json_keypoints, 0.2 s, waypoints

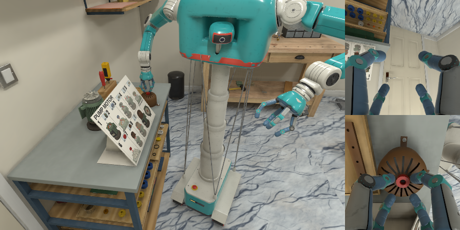R 98 -443 929, 1 0 -100, 41 91 0, 37, tips 0 -25 123, 25 0 123, 0 26 123, -26 0 123. L 433 300 1118, 50 -49 -71, 15 86 -49, 70, tips 0 42 123, 42 0 123, 0 -41 123, -42 0 123. Base. Camera 1047 297 1528, -71 -42 -56, -49 87 -3
{"right": {"points": [96.4, -443.3, 1049.2, 86.0, -469.6, 929.2, 109.2, -417.4, 929.3], "thumb": [0.0, -24.8, 123.0], "index": [25.4, 0.0, 123.3], "middle": [0.0, 25.7, 123.4], "ring": [-25.7, 0.0, 123.3]}, "left": {"points": [373.4, 359.8, 1203.4, 439.5, 338.8, 1095.7, 426.4, 262.0, 1139.9], "thumb": [0.0, 41.5, 123.4], "index": [42.2, 0.0, 122.9], "middle": [0.0, -41.4, 123.1], "ring": [-41.9, 0.0, 123.1]}, "base": [0.0, 0.0, 0.000]}

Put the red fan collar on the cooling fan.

{"right": {"points": [97.5, -442.2, 1032.2, 89.1, -463.9, 912.1, 108.3, -420.7, 912.3], "thumb": [0.0, -19.8, 123.0], "index": [20.3, 0.0, 123.3], "middle": [0.0, 19.7, 123.4], "ring": [-20.7, 0.0, 123.3]}, "left": {"points": [373.5, 359.7, 1203.3, 439.5, 338.8, 1095.5, 426.4, 261.7, 1139.9], "thumb": [0.0, 41.7, 123.5], "index": [41.9, 0.0, 122.9], "middle": [0.0, -41.5, 123.1], "ring": [-41.6, 0.0, 123.3]}, "base": [0.2, 0.0, -0.001]}
